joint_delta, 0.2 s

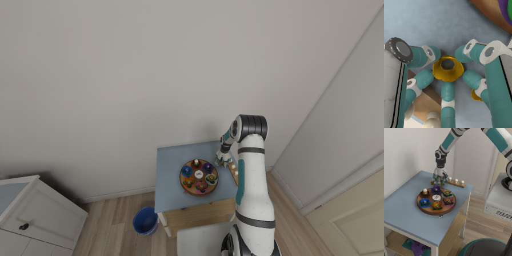R joints 14 49 96 0 34 -15, 599 -132 22, 0 0 -100, 100 3 0, 38, tips 0 -28 146, 26 -8 147, 16 22 147, -15 21 147, -25 -8 147. Torso joints 676. Base. Camera 28 175 873, 77 -10 -63, -13 -99 0

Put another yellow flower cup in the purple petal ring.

R500500500500500500482t500504500i497501500m497496499r501498500l502501500 B500500500
